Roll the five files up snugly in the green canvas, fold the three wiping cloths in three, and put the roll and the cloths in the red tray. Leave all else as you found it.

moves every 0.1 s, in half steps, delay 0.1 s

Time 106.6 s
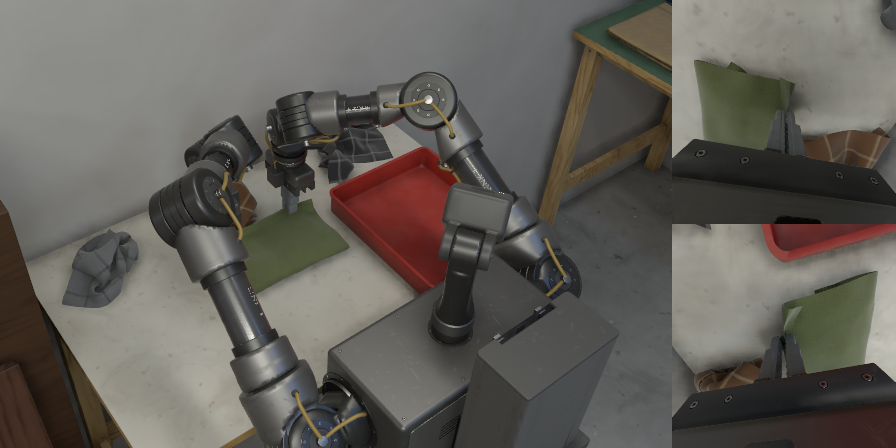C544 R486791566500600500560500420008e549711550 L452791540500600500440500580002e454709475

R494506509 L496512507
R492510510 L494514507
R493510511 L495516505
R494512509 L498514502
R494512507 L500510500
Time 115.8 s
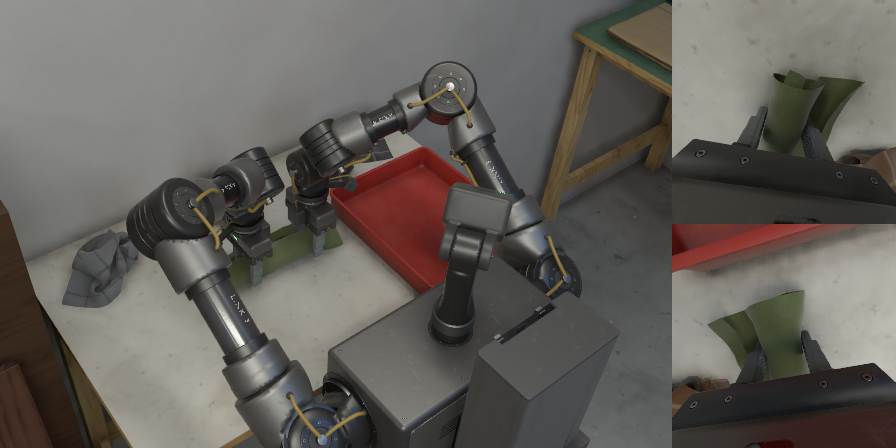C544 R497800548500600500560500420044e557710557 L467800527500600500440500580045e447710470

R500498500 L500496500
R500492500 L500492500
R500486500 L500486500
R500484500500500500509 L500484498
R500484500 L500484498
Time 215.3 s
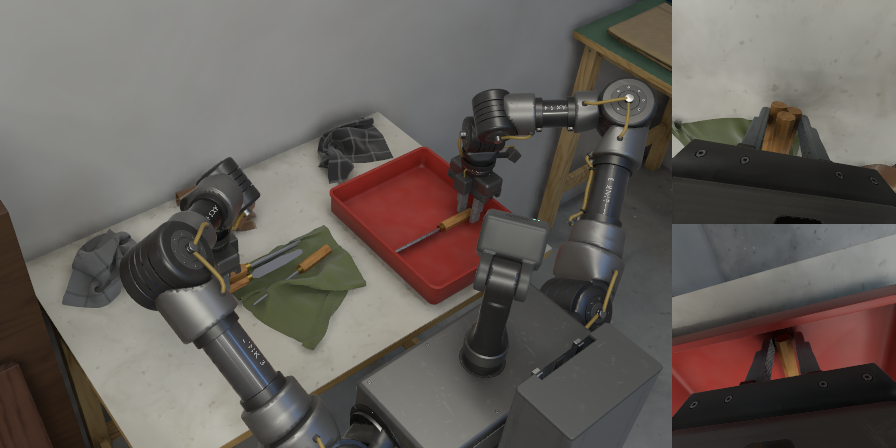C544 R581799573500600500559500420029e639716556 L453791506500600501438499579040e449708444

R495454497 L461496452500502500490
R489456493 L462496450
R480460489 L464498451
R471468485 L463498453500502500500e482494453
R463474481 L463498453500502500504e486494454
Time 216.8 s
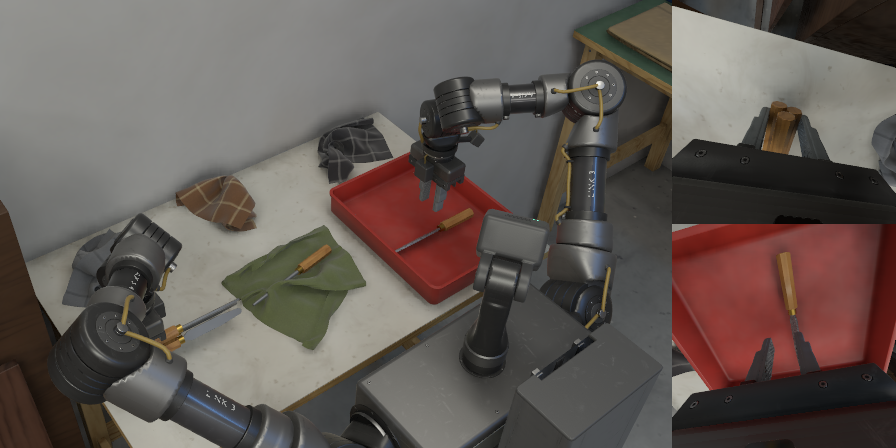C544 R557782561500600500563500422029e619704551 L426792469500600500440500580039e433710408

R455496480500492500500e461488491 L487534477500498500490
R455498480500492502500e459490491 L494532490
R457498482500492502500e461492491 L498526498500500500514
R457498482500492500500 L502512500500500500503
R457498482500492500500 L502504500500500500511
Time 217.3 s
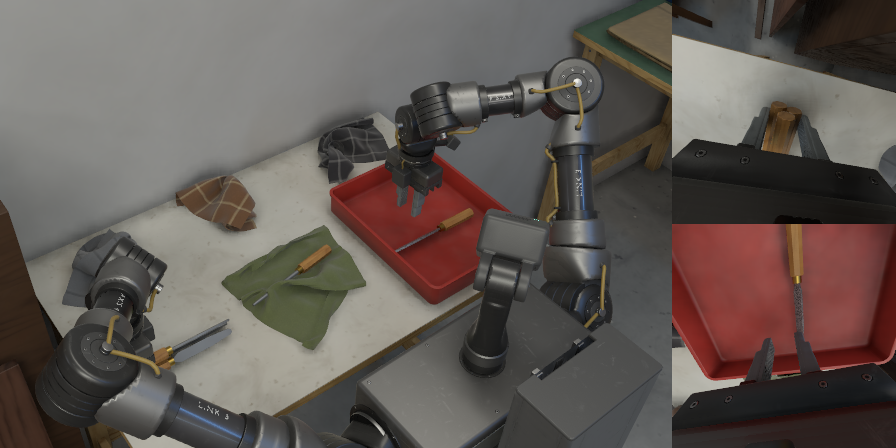C544 R546781556500600500568500427029e608702549 L423800464500600500440500580040e430715403

R453498481500494500500
R453498481500494500500 L500498500
R455498482500494500500 L500482500
R455498482 L502466500
R454498484500496502500 L509450506
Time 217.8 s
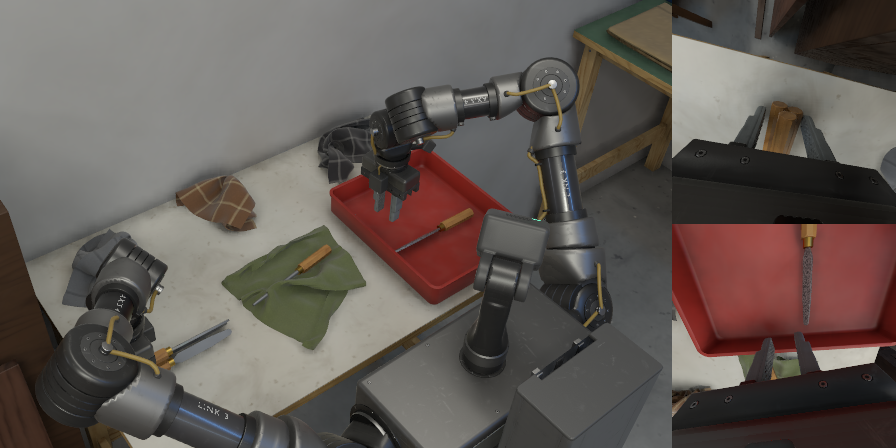C544 R534781552501600500572500431029e596701547 L423799464500600500440500580051e430714403

R454500484 L520442513500500500493
R456502484 L539448529
R454504486 L554464541500500500485e527468535
R454506486 L567482548
R454510488e455502482 L571492549500500500492
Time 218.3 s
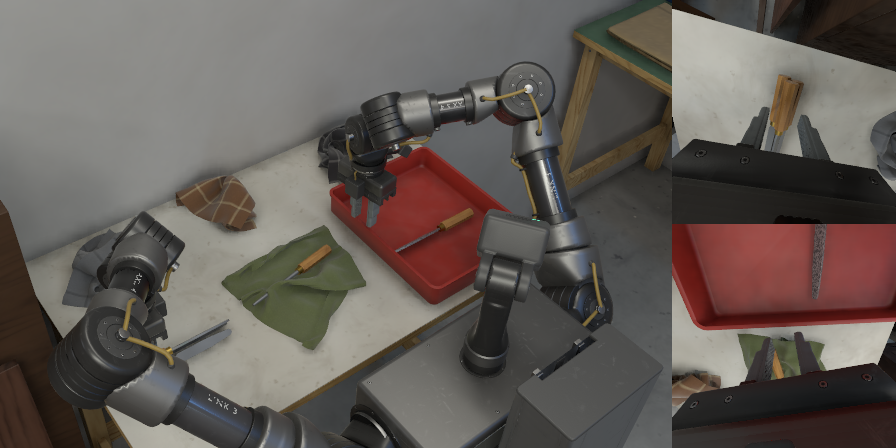C544 R522781548500600500573500432029e586701544 L430787469500600501440499580035e435707407

R456512488 L573498549
R456514488 L571498547500500498492
R458520488 L573500547
R459524489 L573500549500500500492e527488553
R467528491 L573500547e530488556
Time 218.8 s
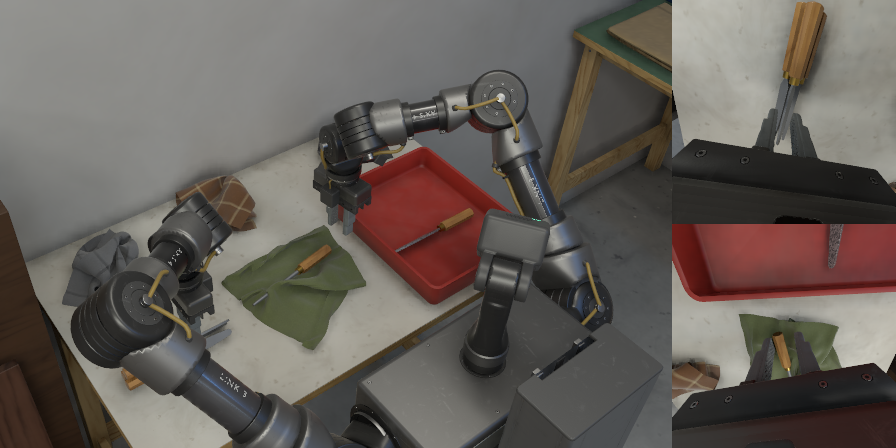C544 R511784544500600500573500432029e574703541 L448786481500600501440499580019e440704419

R477530493 L573498547500502500497e531490554
R486526497 L574502545e529494554
R492520498 L572508545500500498493e530498556
R498512500 L566514544
L557516537
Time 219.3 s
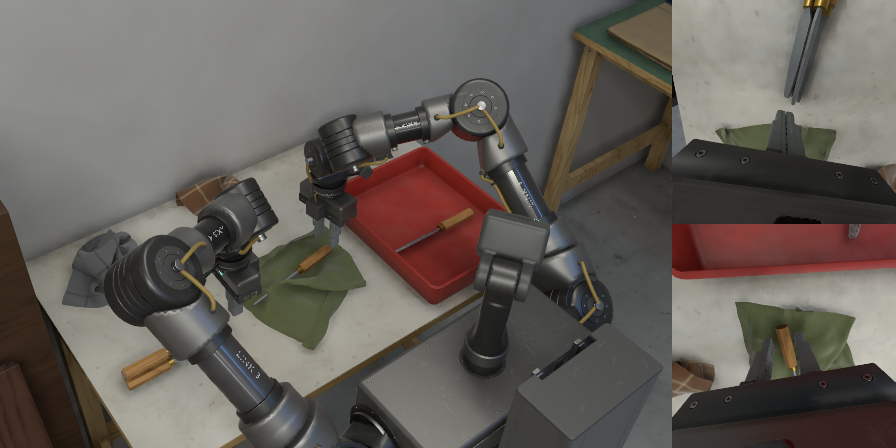C544 R505791543500600500573500432029e568708541 L467787493499600500440500580000e448702434

L547516529
L533512520
L516508510
L505502503
hold
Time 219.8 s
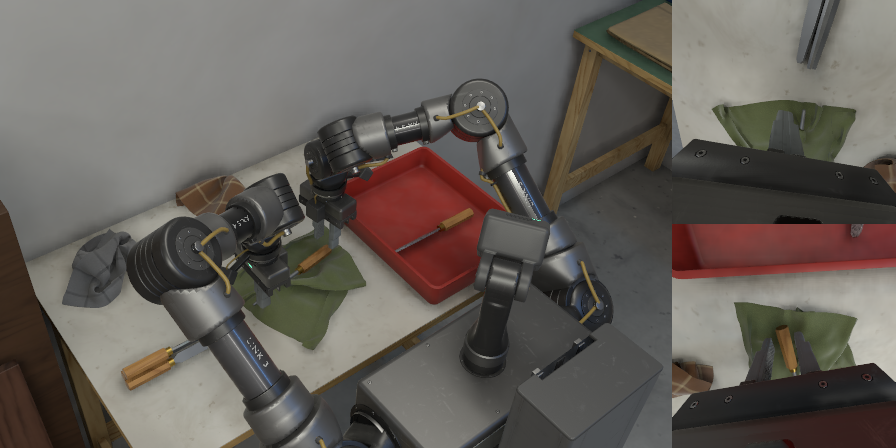C544 R505791543500600500573500432029e568708541 L477790500500600500440500580000e453703443

hold
hold
R500506500 L500506502
R500512500 L501512506
R500520500 L500518510
R500526500500500500503 L501522513
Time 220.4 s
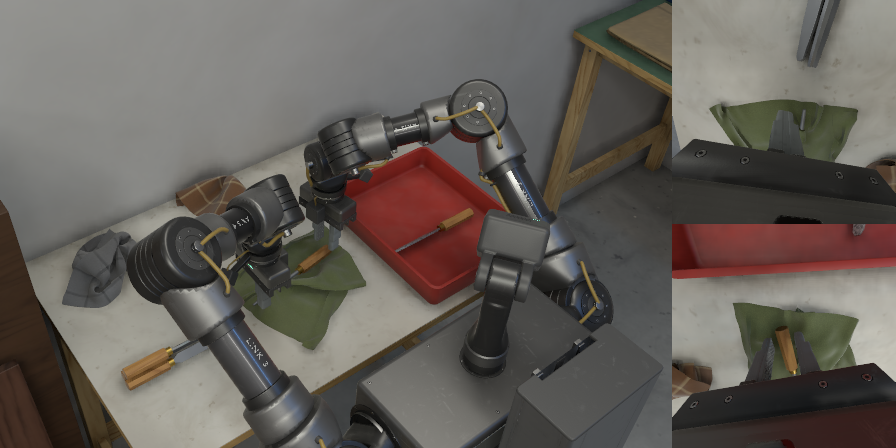C544 R505793543500600500573500432029e568709542 L477792501500600500440500580000e452704444

R500528500 L499528512
R500526500 L500530510
R500520500500500500496 L501528506
R500516500500500500480 L501526504
L500520502
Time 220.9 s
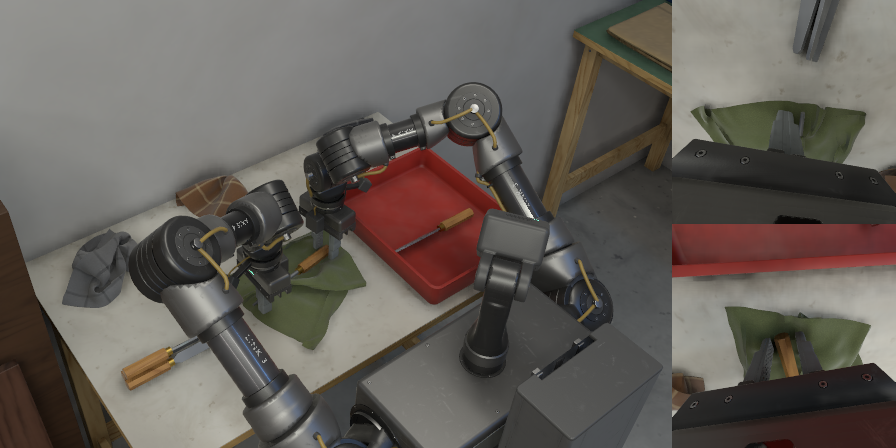C544 R505799543500600500573500432032e567712544 L477799503500600500440500580000e452708448

L500516500
L500508500
R500500498
hold
R500500500500500500490
hold
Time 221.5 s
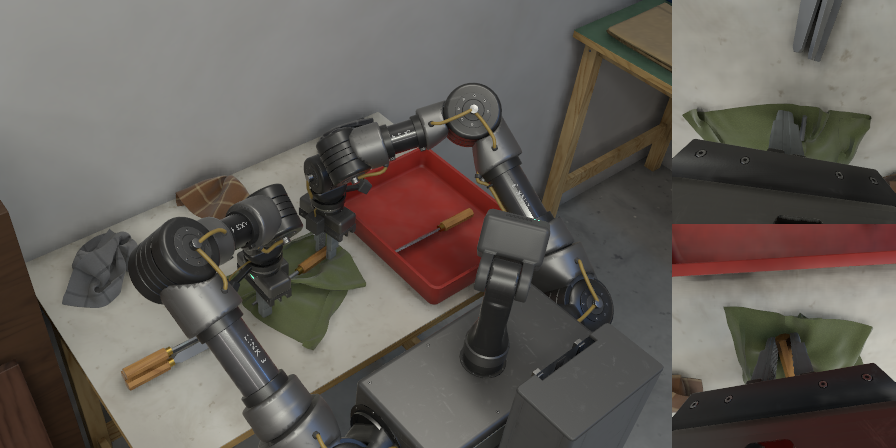C544 R505800543500600500573500432019e567713544 L477801503500600500440500580000e451710450

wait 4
R502496502502500498500
R505490505505500495500
R508484510508500494500
R510478510508500492500
R511476513508500490500
R511474515510500490500
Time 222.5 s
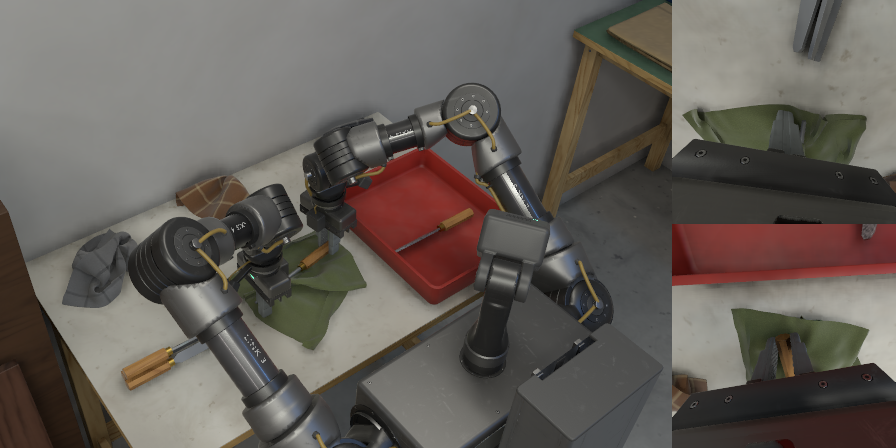C544 R507797544504600505573500432019e565710541 L477801503500600500440500580000e451710450

R513474515510502490500
R513474515510502490500
R513474515510502492500
R513474515510500492500
R515474518510502492500
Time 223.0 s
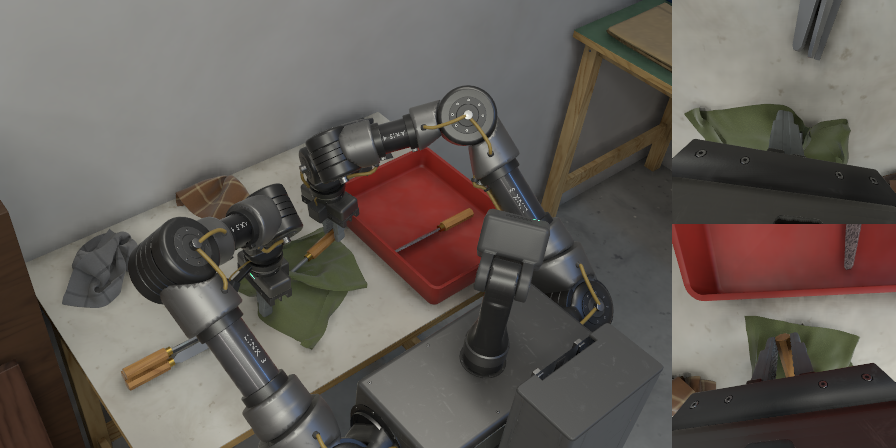C544 R510791548513598513574500432019e562706534 L477801504500600501440499580000e451710450

R516474518508502494500
R518478520507502495500
R519480523505502495500e507484487
R519482523e508484490
R518480518e515486497
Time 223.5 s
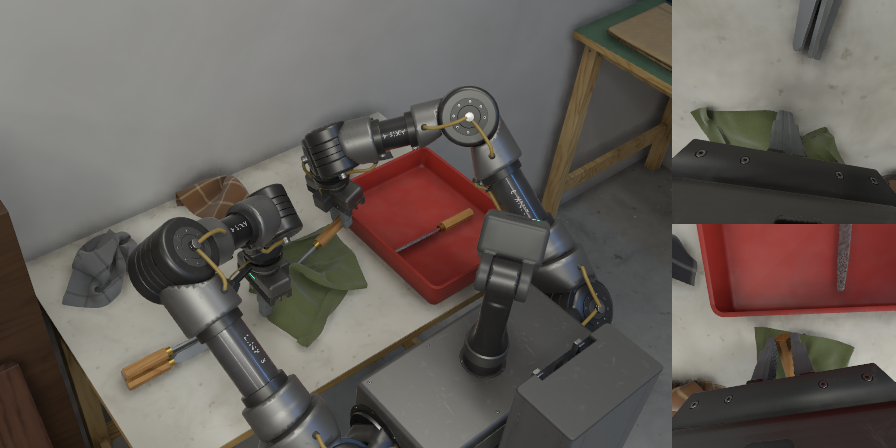C544 R513785551517597519574500432019e562702530 L477801504500600501440499580000e451710449

R521480517499500504500e529488509
R521480515494500507500
R518480510492500508500
R515482505490500510500
R510486502490500508500
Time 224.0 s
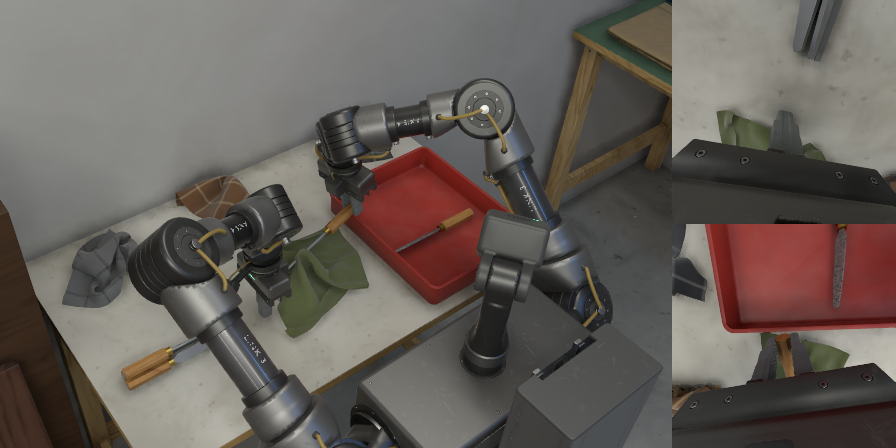C544 R519780556515598516573500432019e569699532 L477801503500600500440500580000e451710449

R508492502492500506500
R504496501
hold
hold
hold
hold
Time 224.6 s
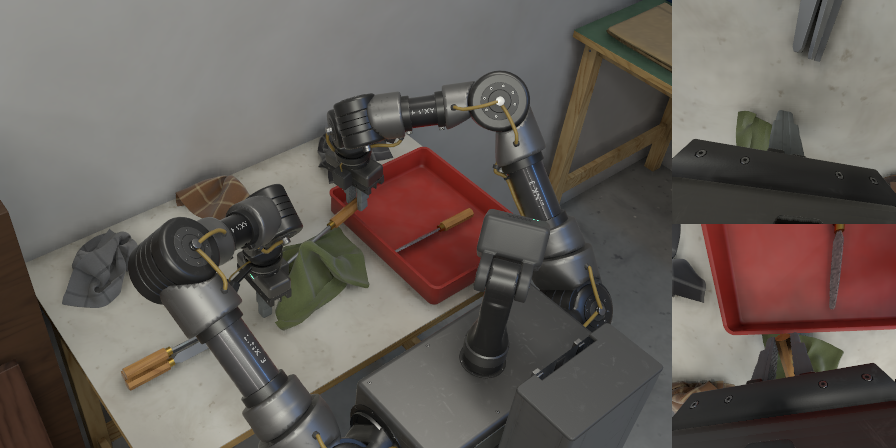C544 R520778556510599511573500432019e575698535 L477801503500600500440500580000e451710450

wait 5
L500500500500500500514
L498490500500500500506e507488495
L498478502500500500510
L494462509
L490454518500500500518
L485452529
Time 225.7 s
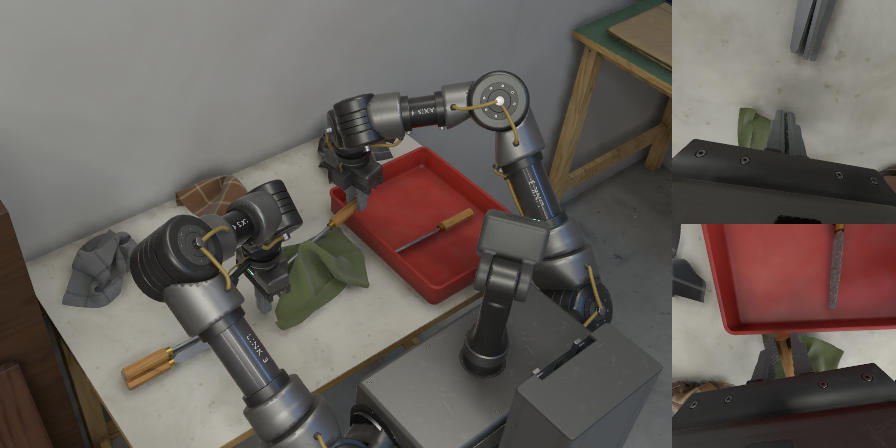C544 R520778556510599511573500432019e575698535 L476797504500600500440500580002e452708448

L483458537500500500527
L484464546
L484470552500500500507
L492476556
L499482557500500502505
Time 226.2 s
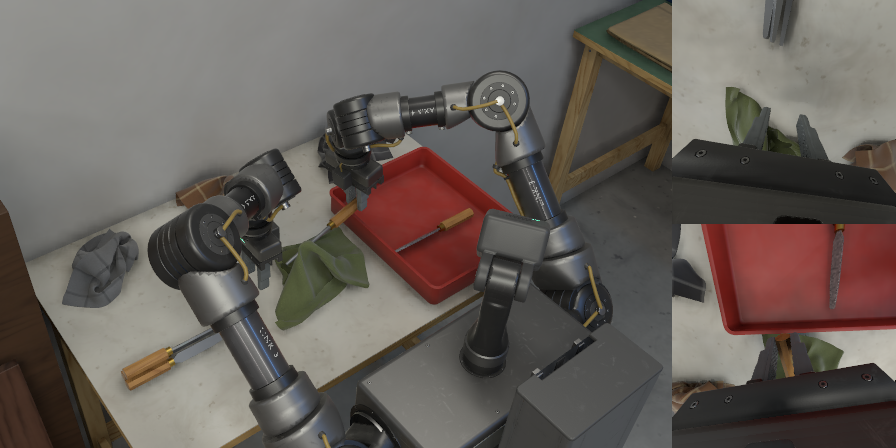C544 R520778556510599512573500432019e575698535 L472787514500600500440500580038e459704452

L506488555
L509492549502500500500
L510496539
L508498528
hold
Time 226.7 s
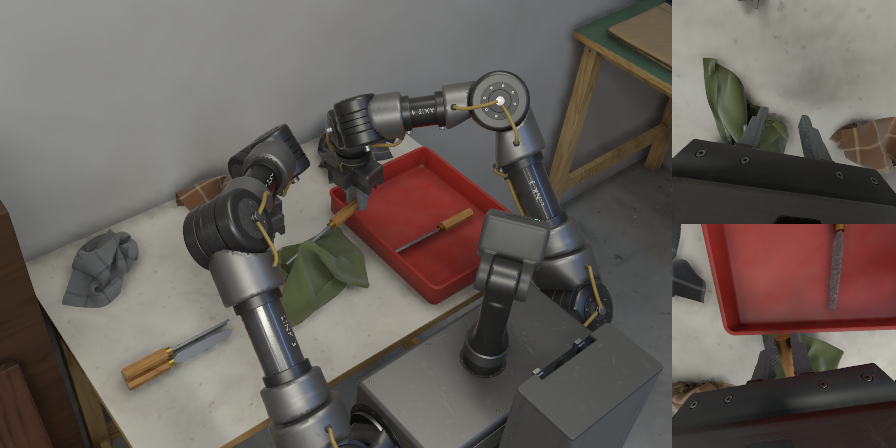C544 R520778556510599511573500432019e575698535 L473784527500600500440500580043e469706462

L501500504500500500505
L500500500
hold
L500500500500500500497
hold
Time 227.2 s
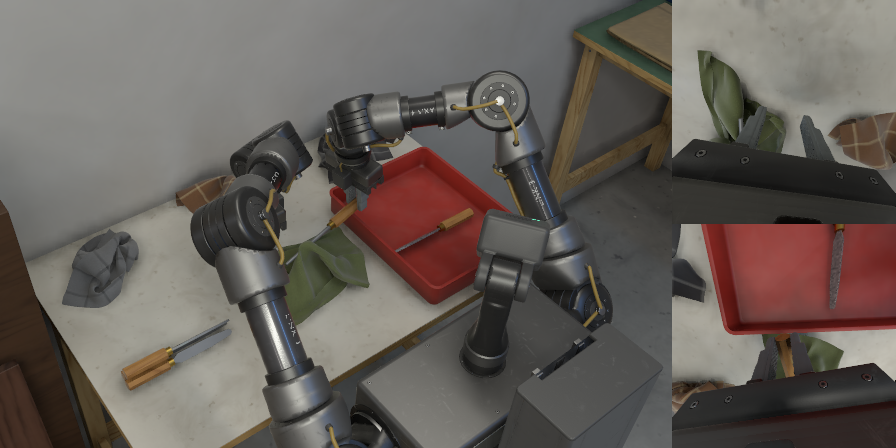C544 R520778556510599511573500432019e575698535 L474784529500600500440500580048e471707464

hold
hold
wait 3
L505502503
L511504507500500500504
L518506512
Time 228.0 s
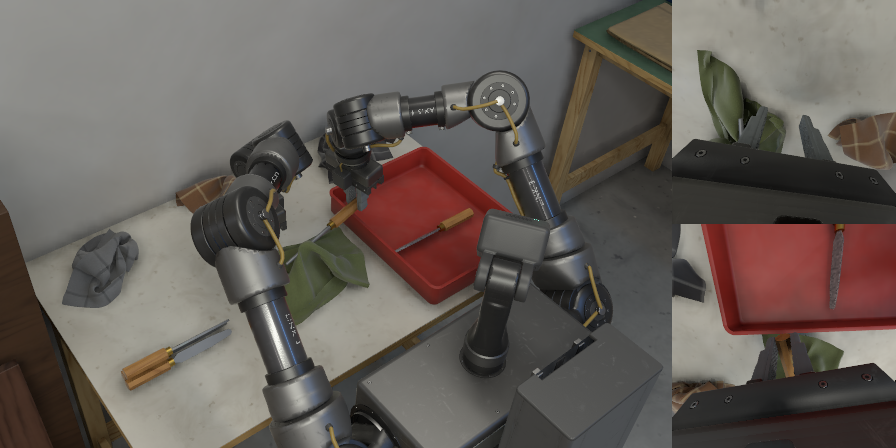C544 R520778556510599511573500432019e575698535 L474784529500600500440500580045e471707464

L521510515
L525514518
L523520515
L520524513
L514530509e502510511
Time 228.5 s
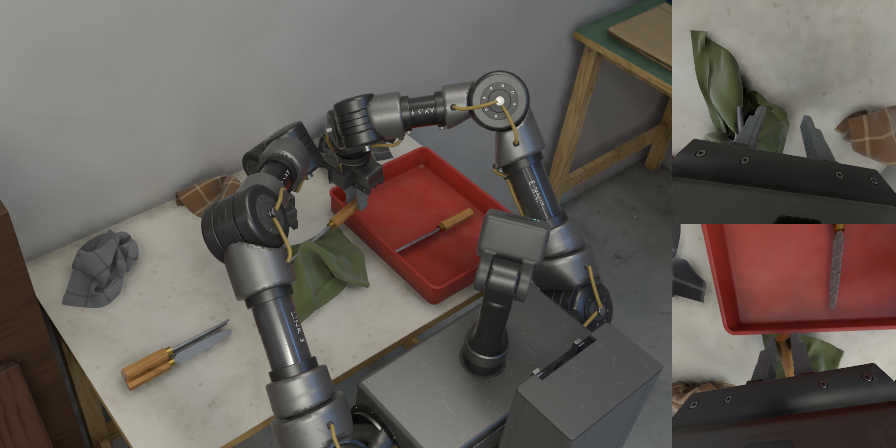C544 R520778556510599511573500432019e575698535 L479787533500600500440500580049e475710468

L509532506500500500503e498512508
L505534503
L504532501500500500496
L502528500
L502522500
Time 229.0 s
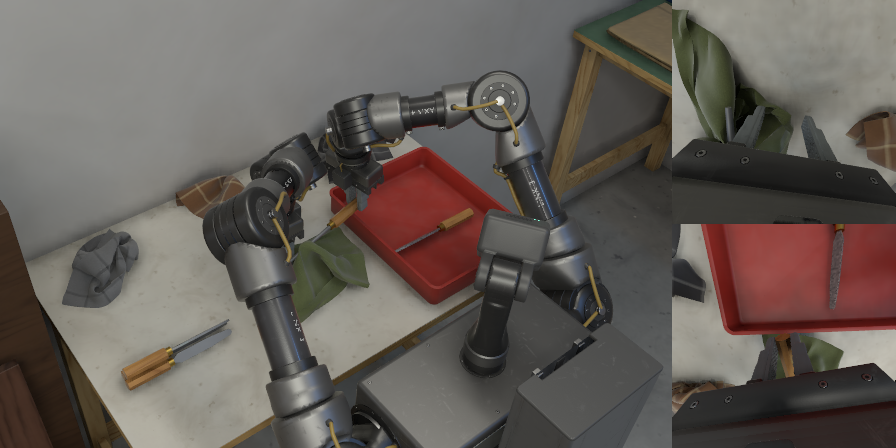C544 R520778556510599511573500432019e575698535 L482796534500600500440500580052e474714471

L502516500
hold
L500502500
hold
L500500498500500500488
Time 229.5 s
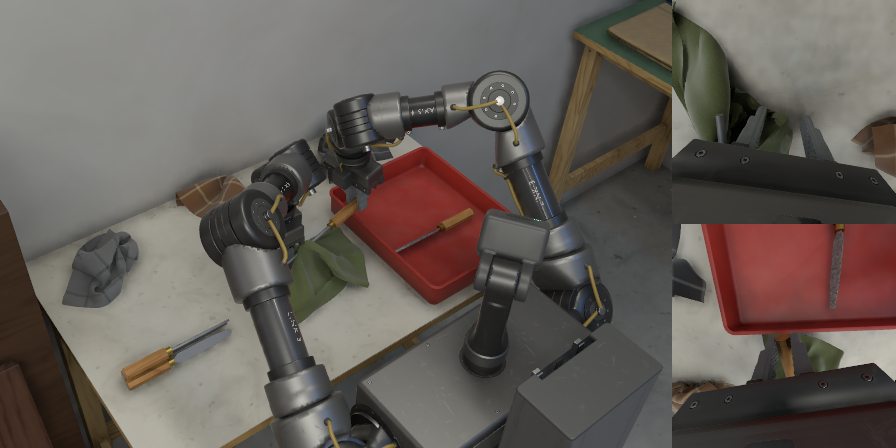C544 R520778556510599511573500432019e575698535 L482799534500600500440500580048e473715472

hold
hold
hold
L500500500502500500488
hold
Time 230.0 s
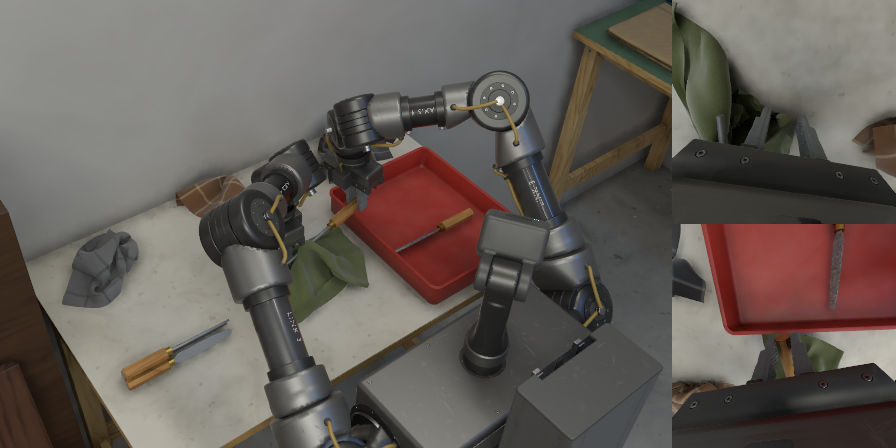C544 R520778556510599511573500432019e575698535 L482799534500600500440500580029e473715471

L500500500500500500500
hold
L500500500500500500490
L500500500500500500490
L500498500500500500497
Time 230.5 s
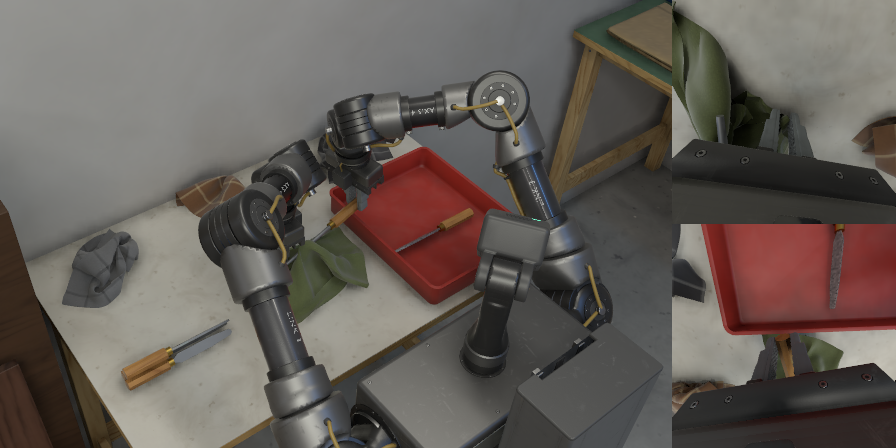C544 R520778556510599511573500432019e575698535 L482799534500600501440500580014e472715471

hold
hold
hold
L500500500500500500495
L500500500500500500495
hold
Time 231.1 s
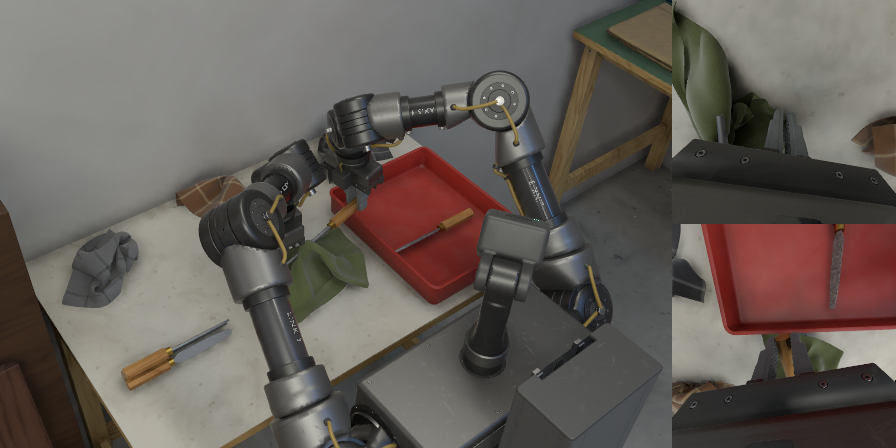C544 R520778556510599511573500432019e575698535 L482799534500600500440500580005e473715471

hold
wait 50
L495496497
L492492492
L487486487
L485482484
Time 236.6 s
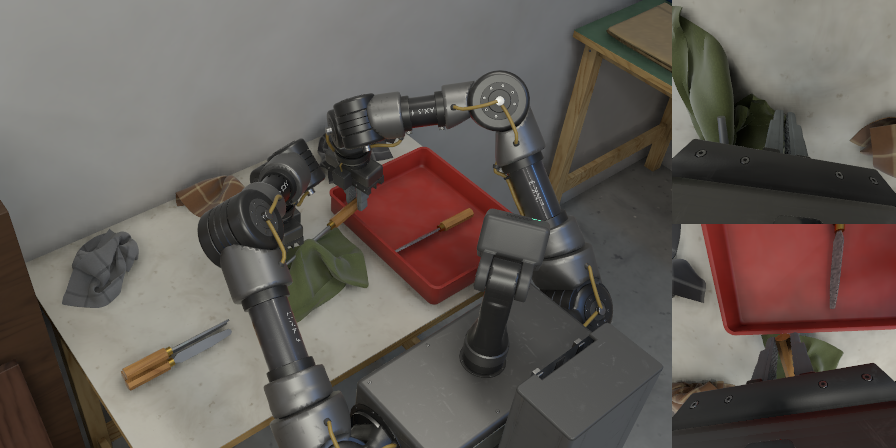C544 R520778556510599511573500432019e575698535 L481798534500600500440500580004e472715471

L482480482
L481482477
L481482475
L481484473
L484484472
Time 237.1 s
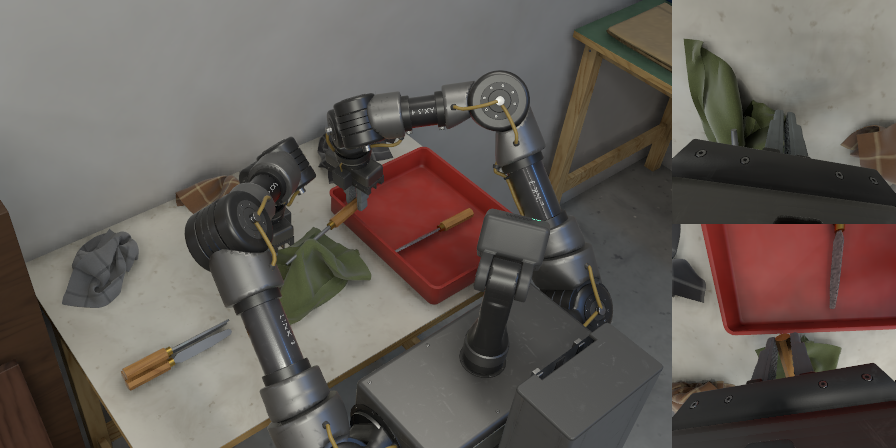C544 R520778556510599511573500432019e575698535 L477794529500600501440500580004e468711466

L484486472
L486488470
L487490468
L487492466
L487492466e484484470
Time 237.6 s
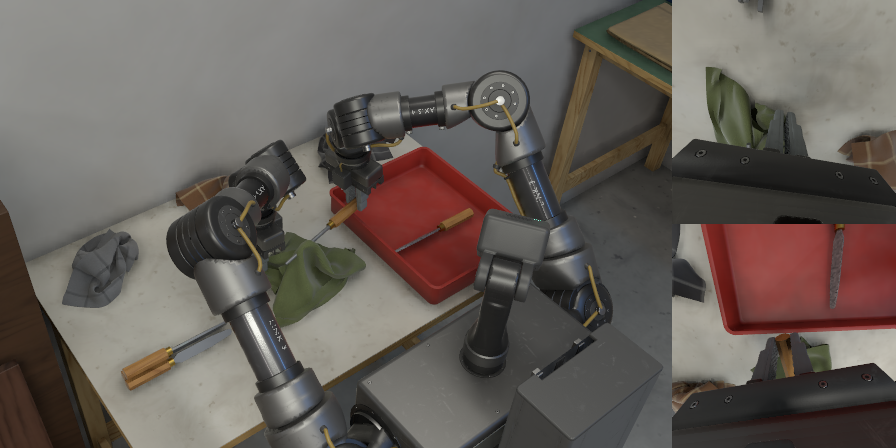C544 R520778556510599511573500432019e575698535 L473791522500600501440499580004e462708459

L487494466
L487494466
L489496465
L489496465
L491498465
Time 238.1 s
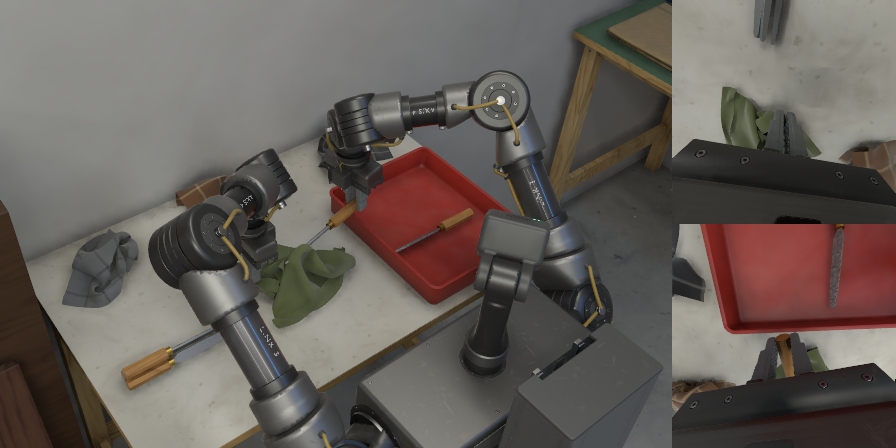C544 R520778556510599511573500432019e575698535 L471789513500600501440499580004e458705451

L492498470
L494500474
L496500483
hold
L500498498
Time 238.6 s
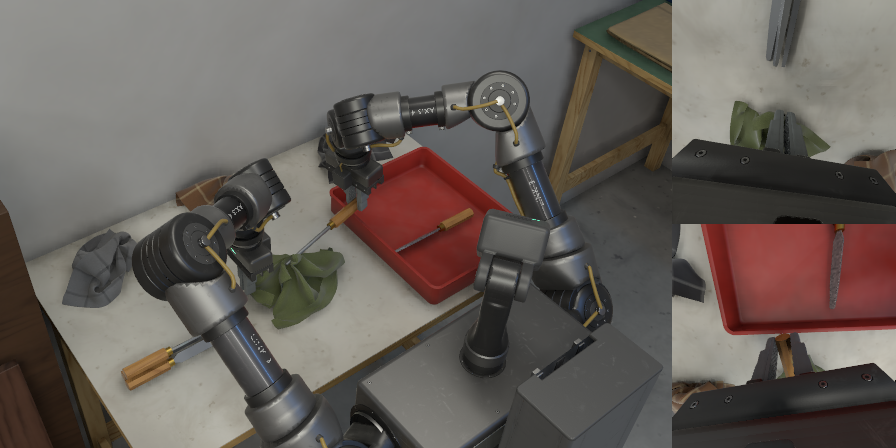C544 R520778556510599511573500432019e575698535 L469789507500600501440500580004e454704446

hold
hold
hold
hold
hold
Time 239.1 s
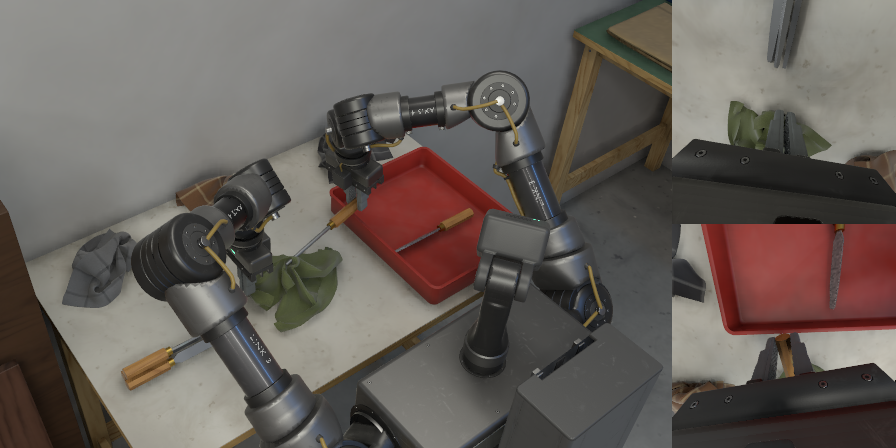C544 R520778556510599511573500432019e575698535 L469789506500600500440500580004e454704445

R505498505
R510496512
R516492522
R523492528
R528492529
R531494527
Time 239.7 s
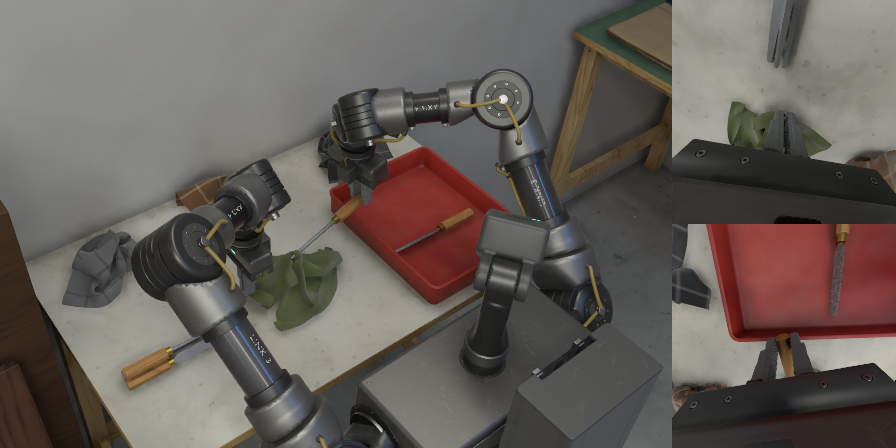C544 R523777560510599511573500432019e577698536 L469789506500600500440500580004e454704445

R533496526
R535498526500502500500
R536500524498504502500
R536502520495506503500
R539504517495506505500
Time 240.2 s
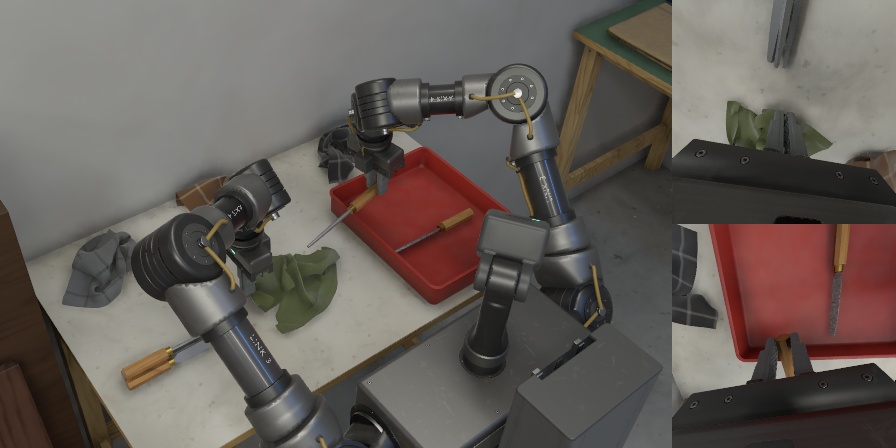C544 R532776567510599511572500431019e585698540 L469789506500600500440500580004e454704445

R540504515494508507500
R538504513494508507500e547502517
R533504509495508505500
R527502506495506503500
R518502504497506503500
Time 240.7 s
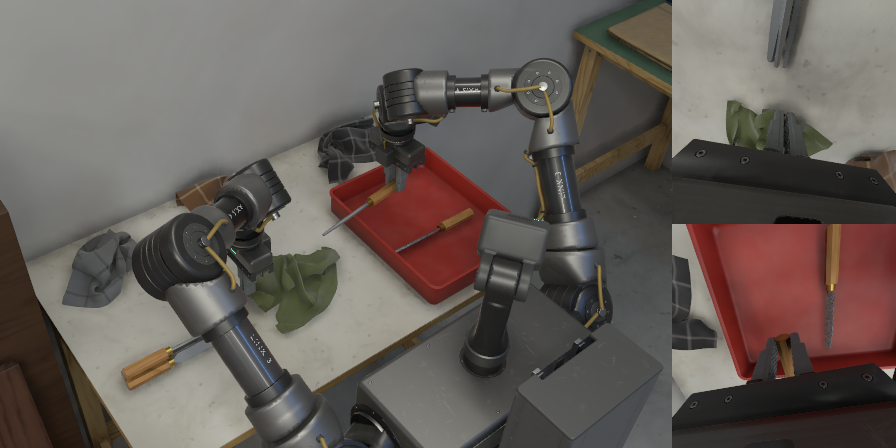C544 R540778571506600506568500427019e596699545 L469789506500600500440500580004e454704445

R510502502
hold
hold
hold
R511498505498500502500
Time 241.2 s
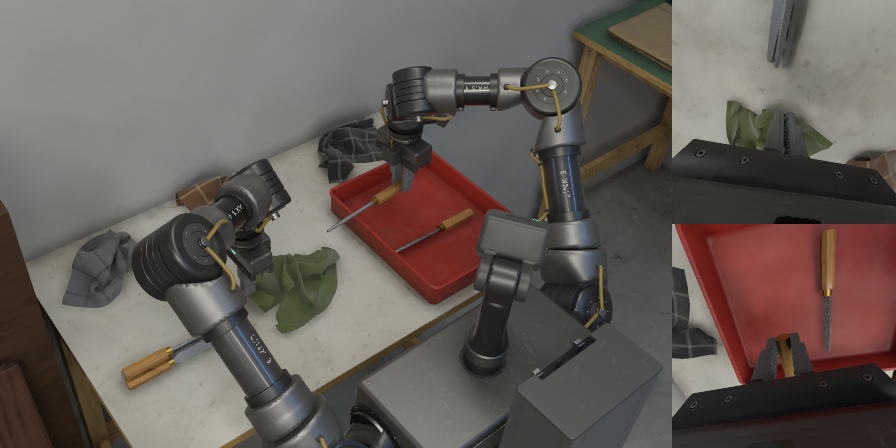C544 R543778571504600504566500425019e600700546 L469789506500600500440500580004e454704445

R524498512498502502500
R541500519497506503500
R551502522497508503500
R558504523497508505500
R563506522497506503500
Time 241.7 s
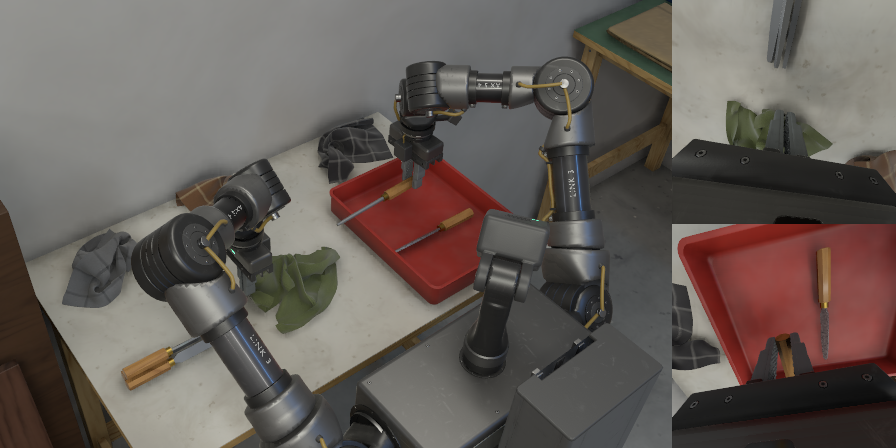C544 R551778575503600502563500423019e607701548 L469789506500600500440500580004e454704445

R565508521497506503500
R564510516e559508503
R563516510e559510503
R560522505500502500500e556514504
R553536500e551522509
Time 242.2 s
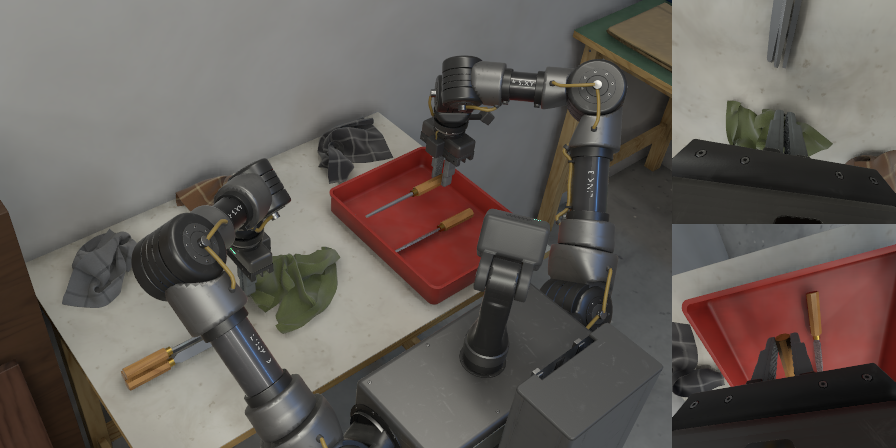C544 R567781579500600500560500420019e623704551 L469789506500600500440500580004e454704445

R542546497
R526554495
R513556497
R504552499
R500542498
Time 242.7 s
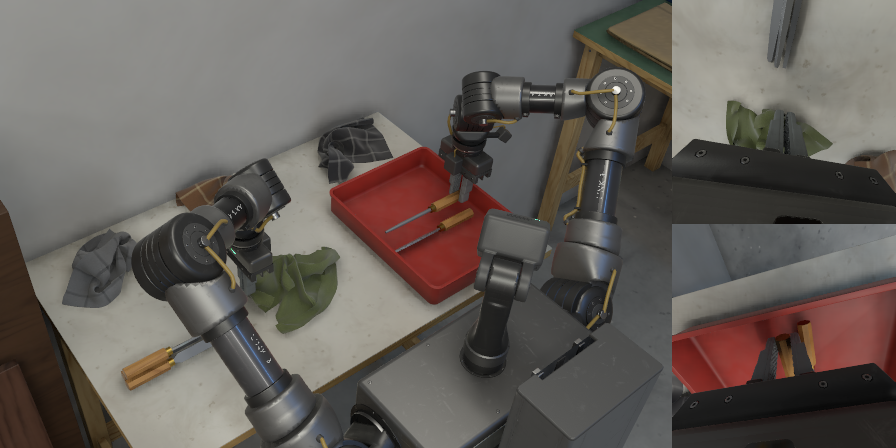C544 R576793579500600500560500420019e632711554 L469789506500600500440500580004e454704445

R498528498e504526517
R500516500500500500515e505522513
R500508500500500500503e504514509
R500504500500500500503
hold
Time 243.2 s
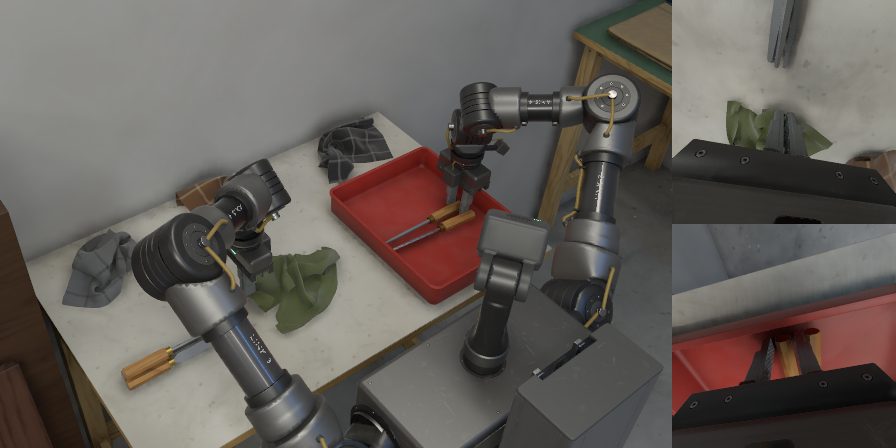C544 R576800579500600500560500420034e633716558 L469789506500600500440500580004e454704446

hold
hold
R500498500
R500484500
R498466500
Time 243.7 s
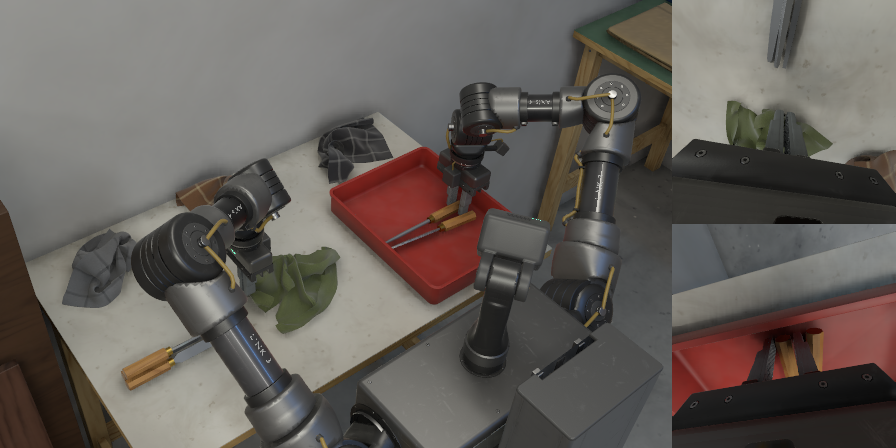C544 R576800579500600500560500420026e633716558 L469789506500600500440500580004e454704446

R491444496
R482434490500500500504
R461438481
R440448476
R425466471500498500500e434468485
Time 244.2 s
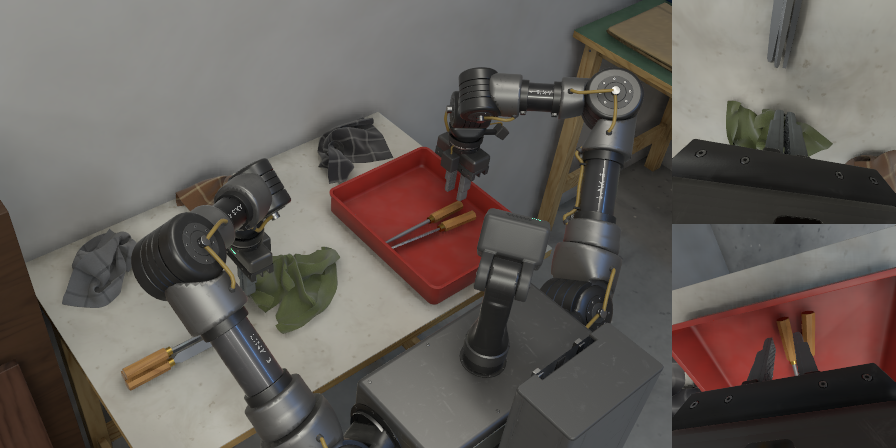C544 R572787577500600500560500420030e630710554 L469789506500600500440500580004e454704446

R419482469500496500500e431476489
R416490471500490500500e428482492 L499498496
R414492473500486502500e426488494 L497494493
R414496473500480502500e424490491 L496492491
R414496473500476500500 L494490488
